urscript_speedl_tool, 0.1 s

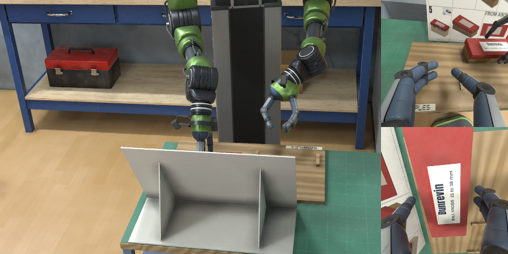R -28 1000 1522, 0 100 0, 15 0 99, 114, tips 0 -66 145, 12 65 147, -12 65 147. L 197 951 1613, -23 57 -79, -96 0 27, 25, tips 0 22 145, 12 -20 147, -12 -21 147. Base. Camera 1074, -3 50 86, 100 7 0

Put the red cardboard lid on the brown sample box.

speedl(in_tool([0.004, 0.009, -0.085, 0.06, 0.00, 0.00]), a=5) # right
rq_move(23) # right
set_thumb([0.000, 0.000, 0.000]) # right
set_index([0.000, 0.000, 0.000]) # right
set_middle([0.000, 0.000, 0.000]) # right
speedl(in_tool([0.000, 0.000, 0.000, 0.00, 0.00, 0.00]), a=5) # left
rq_move(204) # left
set_thumb([0.000, 0.000, 0.000]) # left
set_index([0.000, 0.000, 0.000]) # left
set_middle([0.000, 0.000, 0.000]) # left
set_base([0.000, 0.000, 0.00])
